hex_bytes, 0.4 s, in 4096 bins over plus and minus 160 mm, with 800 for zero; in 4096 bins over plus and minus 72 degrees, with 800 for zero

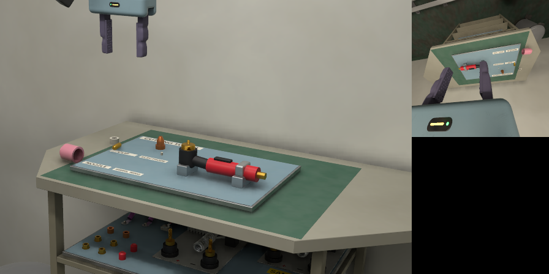R -152 141 1001, 1 100 2, -90 0 43, 54. Camera 443, 1 28 96, 100 -4 0

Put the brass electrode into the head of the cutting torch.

4C6A48ADE8037CA7D85B3
